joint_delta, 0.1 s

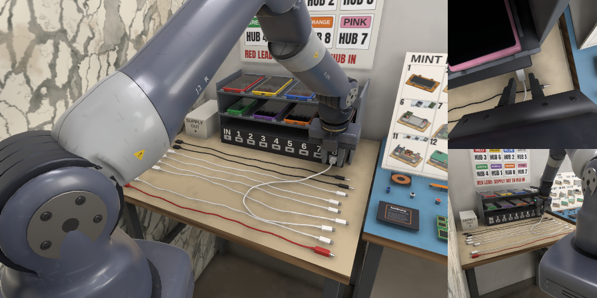R joints 43 65 62 9 37 -24, 538 -415 37, 27 -13 -95, -43 -90 0, 29. Torso joints 520. Base. Camera -161 -204 471, 87 10 -49, 7 -100 -7

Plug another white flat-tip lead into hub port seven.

R500500500500500500495 B500500500
